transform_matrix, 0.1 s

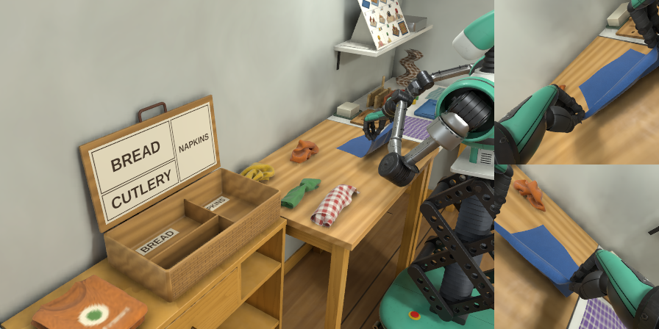R 423 -259 913, 1 1 -100, 99 13 1, 0, tips 14 36 125, 19 48 125, 3 49 127, -13 47 122, -28 49 109. L 416 -42 914, 1 0 -100, -99 17 -1, 0, tips 15 -45 123, 24 -49 125, 4 -45 124, -13 -47 122, -27 -48 109. Base. Camera -218 1688 1712, 53 -71 -46, -80 -59 0
right matrix: -0.132 0.991 0.014 0.423 0.991 0.132 0.009 -0.259 0.007 0.015 -1.000 0.913; gripper: 0.000; thumb: 0.014 0.036 0.125; index: 0.019 0.048 0.125; middle: 0.003 0.049 0.127; ring: -0.013 0.047 0.122; little: -0.028 0.049 0.109
left matrix: -0.172 -0.985 0.011 0.416 -0.985 0.172 0.003 -0.042 -0.005 -0.010 -1.000 0.914; gripper: 0.000; thumb: 0.015 -0.045 0.123; index: 0.024 -0.049 0.125; middle: 0.004 -0.045 0.124; ring: -0.013 -0.047 0.122; little: -0.027 -0.048 0.109
base: 0.000 0.000 0.000

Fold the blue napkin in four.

right matrix: -0.098 0.995 0.014 0.435 0.995 0.097 0.009 -0.263 0.008 0.015 -1.000 0.909; thumb: 0.017 0.062 0.115; index: 0.019 0.036 0.121; middle: 0.005 0.041 0.122
left matrix: -0.206 -0.978 0.011 0.440 -0.978 0.206 0.003 -0.047 -0.005 -0.010 -1.000 0.908; thumb: 0.017 -0.062 0.115; index: 0.020 -0.038 0.120; middle: 0.005 -0.041 0.123; ring: -0.013 -0.048 0.122
